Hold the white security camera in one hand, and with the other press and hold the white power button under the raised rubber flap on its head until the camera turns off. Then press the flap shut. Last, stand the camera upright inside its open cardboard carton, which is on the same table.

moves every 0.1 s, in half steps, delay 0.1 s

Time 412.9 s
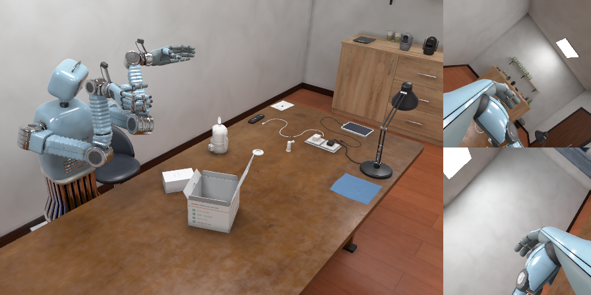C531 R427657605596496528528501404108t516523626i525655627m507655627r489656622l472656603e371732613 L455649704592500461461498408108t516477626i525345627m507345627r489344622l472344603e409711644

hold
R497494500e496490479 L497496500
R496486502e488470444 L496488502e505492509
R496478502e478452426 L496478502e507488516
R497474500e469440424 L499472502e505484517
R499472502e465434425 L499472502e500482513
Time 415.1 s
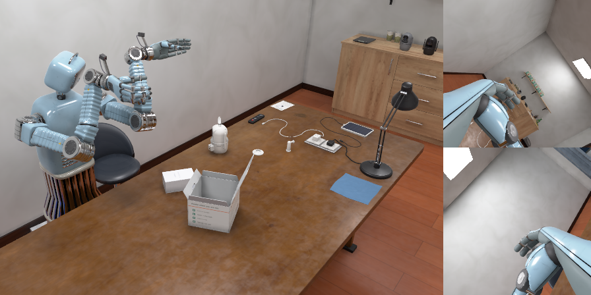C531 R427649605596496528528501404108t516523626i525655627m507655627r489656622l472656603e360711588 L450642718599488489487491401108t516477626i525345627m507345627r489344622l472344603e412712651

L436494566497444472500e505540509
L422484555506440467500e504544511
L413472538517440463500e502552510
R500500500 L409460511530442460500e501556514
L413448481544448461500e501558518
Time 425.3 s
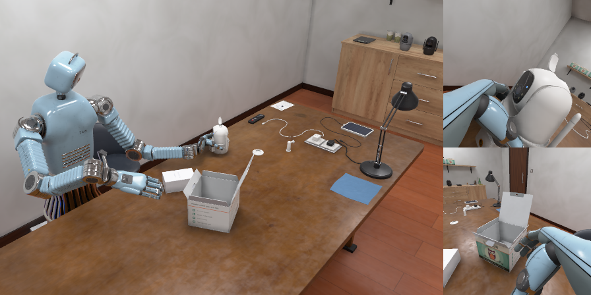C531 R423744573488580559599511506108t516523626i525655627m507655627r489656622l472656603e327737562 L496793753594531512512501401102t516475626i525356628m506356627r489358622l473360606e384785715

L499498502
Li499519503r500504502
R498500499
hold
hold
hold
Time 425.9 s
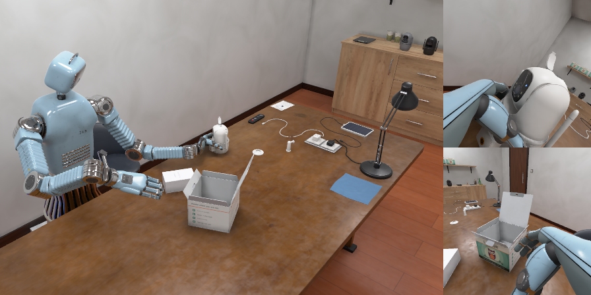C531 R423744573488580559599511506108t516523626i525655627m507655627r489656622l472656603e327737562 L496793754594531512513501401104t516474625i524353626m507354627r489356622l473362606e384785715

hold
L497496500i500520503r500503501
R499498502
R499498502 L497496500
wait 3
Rt509506502i500505498m500502500
Rt539530499i501514493m500516498r499506499l499501499
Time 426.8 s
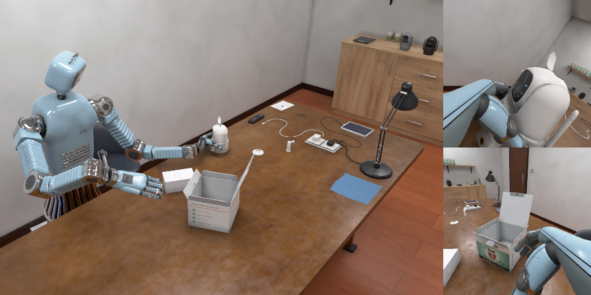C531 R423744573488580559599511506108t516523626i525655627m507655627r489656622l472656603e328737562 L495793754594531512513501401104t516474625i525353626m507353627r489355622l473362606e384785715

Rt561561481i503537475m499538489r497523492l496505496
Rt552584454i503537470m498549477r495535483l490513486
Rt509587437i502527474m498541472r493539470l486518477
Rt481561451i501512486m499522479r495524479l488514481
Rt481528476i501506492m500508489r497512486l493508486
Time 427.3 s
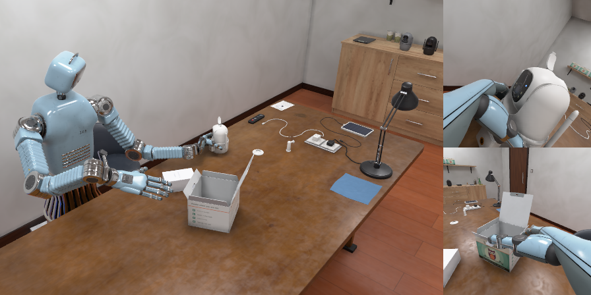C531 R423744573488580559599511506076t585609586i528696598m505707606r484692605l463667591e328737562 L495793754594531512513501401104t516474625i525353626m507353627r489355622l473362606e384785715

Rt490507496i501500500m500498501l497503495
Rt494498508i502490514m500465530r501485517l499499500
Rt488492517i503482522m500392536r505422541l505463529
Rt480487519i502470530m501358484r509367508l517407524
Rt477485517m501391441r508378451l521391481
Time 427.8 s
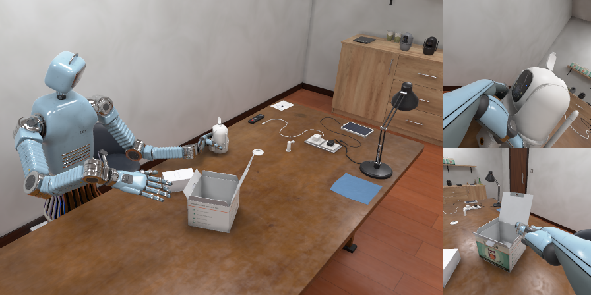C531 R423744573488580559599511506031t559634571i531692604m505672630r482680616l458666591e327737562 L495793754594531512513501401104t516474625i525353626m507353627r489355622l473362606e384785715

Rt482490507i501486512m501455439r505434432l511424450
Rt491495502i500494505l507475452
Rt497498501m500499492l504498483 Lt501481503i499521504r500502500
Rt499499501r500500497l502499495
Rt499499501r500500498l501500497 L498482499
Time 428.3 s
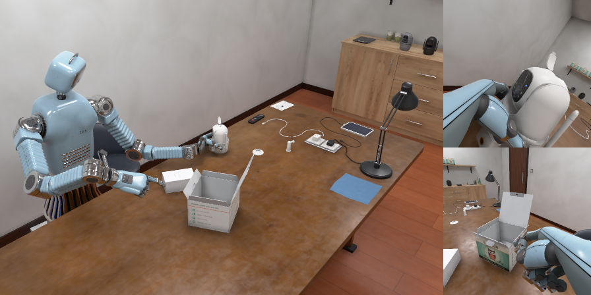C531 R423744573488580559599511506000t535620585i532668627m506563570r491558564l478557560e327737562 L495793754594531512513501401104t516474625i524353626m507353627r489355622l473362606e384785715

Rt499499500l501500497 L497464497
L491446485500506500500
Rl500501499 L482432468500512500500
L473434447500518500500
L469444431501524498500e459516506
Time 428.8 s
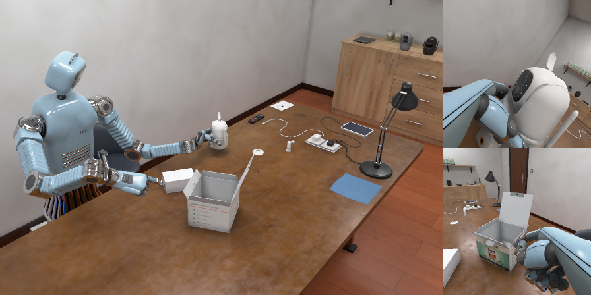C531 R423744573488580559599511506000t534619586i532667627m506562569r491558562l479557557e328737562 L494783750595532508508500400104t516474626i524353626m506353626r488355621l473362606e382786715

L465454425501528498500
L464456424500530500500
L463458421500528500500
L463462419500528497500e466510504
L461468417500528497500e467508506
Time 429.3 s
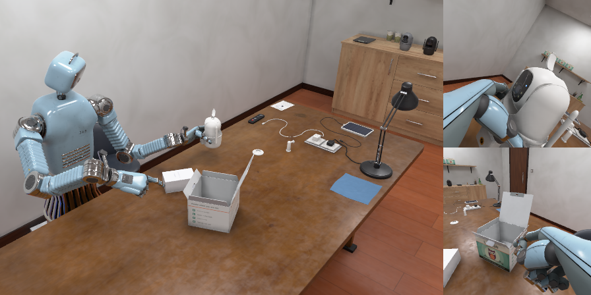C531 R423744573488580559599511506000t534619586i532667627m506562569r491558562l478558557e328737562 L484770729593532484483500401104t516474626i524353626m506353626r488355621l473362606e371790715

L460472416500528500500e469508500
L460476416500526500500e475504505
L458480415500526500500e481500521
L457484416500526500500e484500520
L458488415500526500500i500522504m500513501e482504506
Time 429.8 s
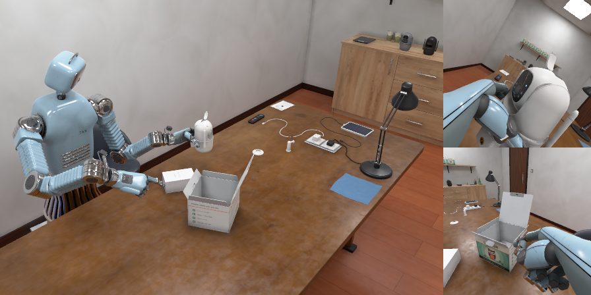C531 R423744573488580559599511506000t534619586i532667627m506562569r491558562l478558557e327737562 L473763705587531462459500409104t516474626i524353626m506353626r488355621l473362606e363792717

L457492414500526500500e480506496
L457492414498524499500e484504500
L455494415498524499500e497498510
L457496414500526500500e501498511
L457500414500526500500e496502499
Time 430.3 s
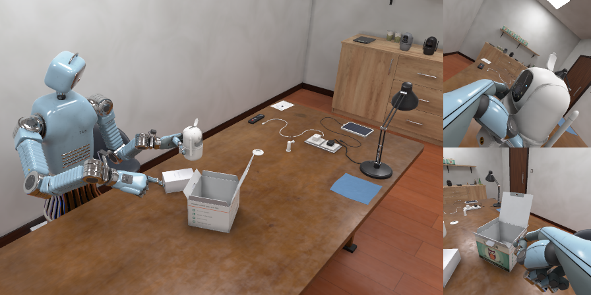C531 R423744573488580559599511506000t534619586i532667627m506562569r491558562l478558557e327737562 L461761680576531443440501420104t516474626i525353626m506353626r488355621l473362606e360792718

L457502414500526500500e491504492
L460504413500528500500e491502492
L462508413500528500500e492502494
L462512413500530500500e497502497
L465516413499532502500e502500501
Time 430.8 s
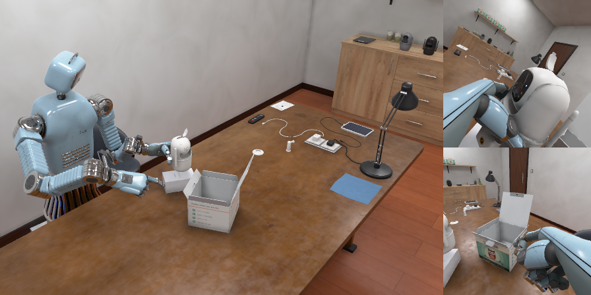C531 R423744573488580559599511506000t534619586i532667627m506562569r491558562l478558557e327737562 L448762653558531425421501439104t516474626i525353626m506353626r488355621l473362606e358793716

R494494511494500501500 L468520412497534500500e506498505
R489488527485500503500 L470522414498534499500e509498508
R482484542477498507500 L471526418500536500500e505500504
R477480554470498509500 L476528421500536500500e509498505
R477478561467498509500 L479532424500536500500e524494512
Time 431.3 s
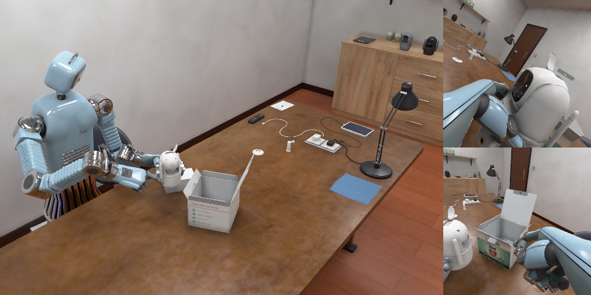C531 R420742579485587547599515505000t534619586i532667627m506562569r491558562l478558557e326735561 L439769629531531410406501467104t516474626i525353626m506353626r488355621l473362606e359793716

R476476565465496508500 L482534427500536500500e536492513
R474476567464496509500 L486536432499534502500i499523504r501502500e541490513
R473476565464498509500 L488536439499532502500e544488510
R478484562467498509500 L493530451500526500500e539488506
R485498557470496509500 L496522463500520500500
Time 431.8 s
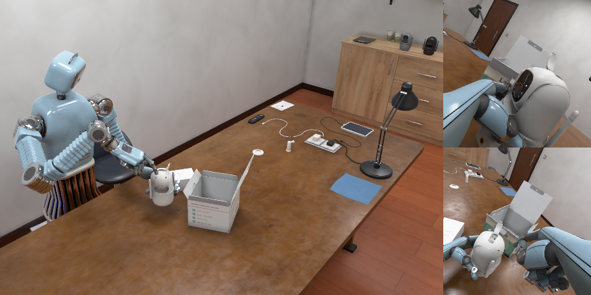C531 R413737593478596518597523500000t534619586i532667627m506562569r491558562l478558557e330727560 L434778611504531405400501496104t516474626i524353626m506353626r489355621l473362606e367791719

R494516542478496508500 L498512480500512500500
R505530522489498504500 L499502494
R508526509496500502500
hold
hold
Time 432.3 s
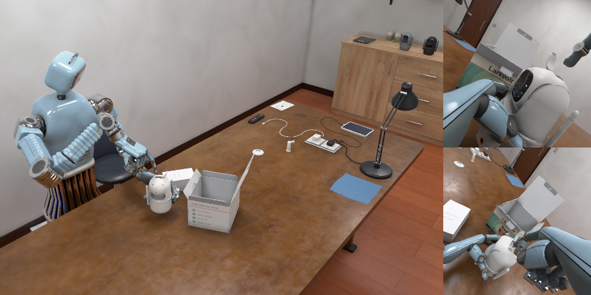C531 R412741602472596501596528497000t534619586i532667627m506562569r491558562l478558557e336723564 L433781606495531405400501506104t516474626i524353626m506353626r489355621l473362606e372789719

hold
hold
R500510500
R503520500
R503522500501498498500
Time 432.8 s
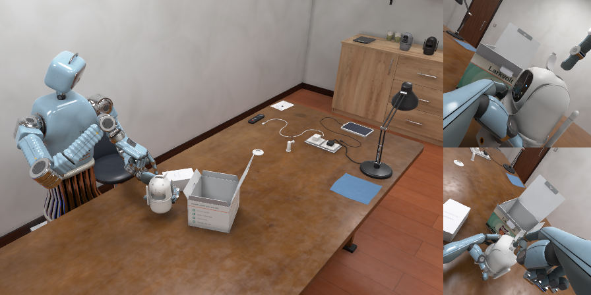C531 R413743602472596501596528497000t534619586i532667627m506562569r491558562l478558557e336724564 L433781606495531405400501506104t516474626i524353626m506353626r489355621l473362606e372789719

R502520501
R499516502500500500500
R499514502
R499512502
R499512502
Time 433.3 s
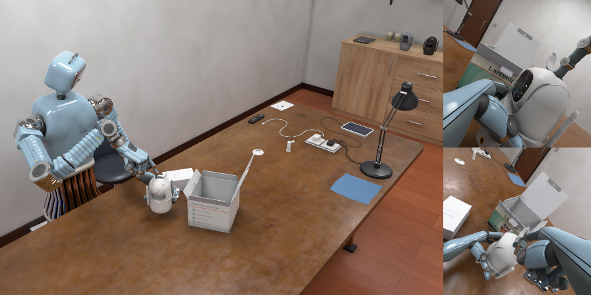C531 R413748602473596501596527498000t534619586i532667627m506562569r491558562l478558557e334728564 L433782606495531405400500506104t516474626i524353626m506353626r489355621l473362606e372789719

hold
R497506500
Lt502481503i500524504r500502500
Ri501499500
hold
hold
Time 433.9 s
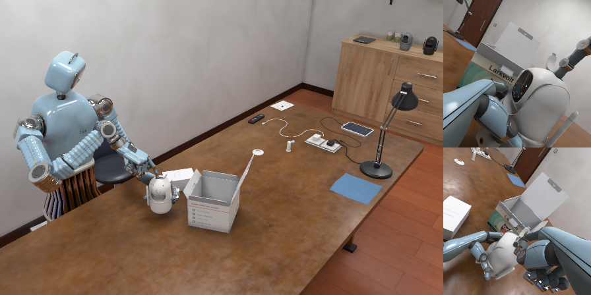C531 R413748602474597501597526498000t534619586i532667627m506562569r491558562l478558557e334729563 L433782606495531405400500506104t515474626i524353626m506353626r489355621l473362606e372789719

hold
Ri500499501
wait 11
Ri500500501 Lt503481503m500512501r500503500
hold
hold
hold
Ri500501500
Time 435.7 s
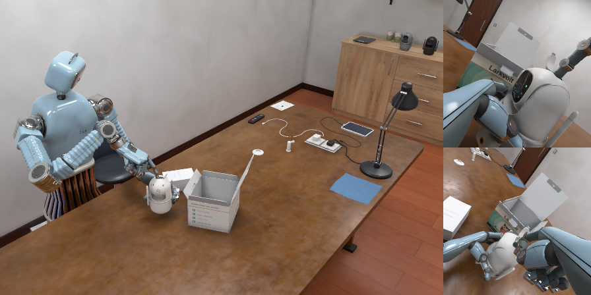C531 R414748602474597501597526498000t534619586i532667627m506562569r491558562l478558557e334729563 L433782606495531405400500506104t516474626i524353626m506353626r489355620l473362606e372789719

Ri500499500
hold
hold
hold
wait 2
R502490501499500507500 L496500499500494500500
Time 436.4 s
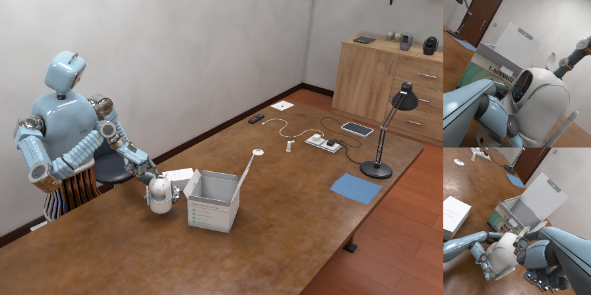C531 R414748602474597501597526498000t534619586i532667627m506562569r491558562l478558557e334729563 L433782606495531405400500506104t516474626i524353626m506353626r489355620l473362606e372789719

R507476501500502513500 L491506495500488500500
R514476501501504518500 L488516493503482500500
R522482502501506521500 L486522491503476500500e450516454
R524486502501506521500 L483524489502472501500e458512453
R522488502501506521500 L483522489500472500500e465508454
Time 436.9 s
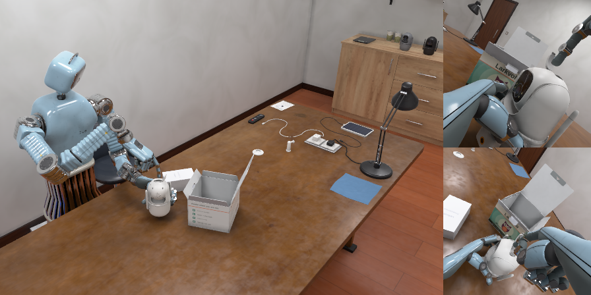C531 R417743602461592503592540495000t534619586i532666627m506562569r491558562l478558557e341722567 L431785604510532406401500489104t517474626i524353626m506353626r489355620l473362606e362793711

R522490502499506520500e536456529 L483520489500476500500e480504461
R527492504501504518500e535450530 L486520491501480498500e497500472
R539504509500504513500e535464536 L491520495501488498500e507498485
R547518512 L497520497500496500500e511498499
R532528508500502500500 L500512500e509500502
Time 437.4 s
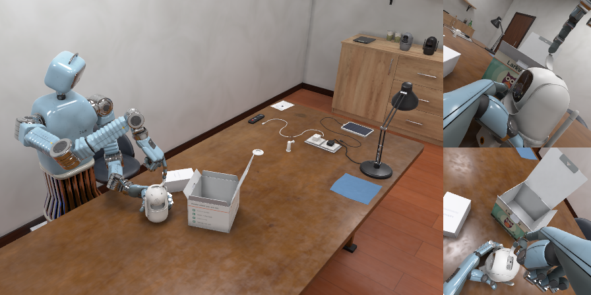C531 R425743604446584506583555491000t534619586i532666627m506562569r491558562l478558557e352710577 L429792602528532409404501471104t517474626i524353626m506353626r489355620l473362606e358794702

R510530503500500500500 L499502502e503500503
R500520500 Lt500481502m500512500
hold
L499498502502500501500
hold
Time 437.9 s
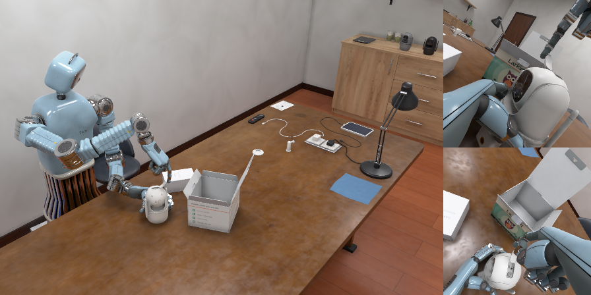C531 R428748604445584506583555491000t534619586i532666627m506562569r491558562l478558557e355712580 L429793602527532409404501471105t517475625i524353626m506353626r489355620l473362606e359794702

hold
R485496493500500497500
R469494488499502494500
R459496484
R459498484
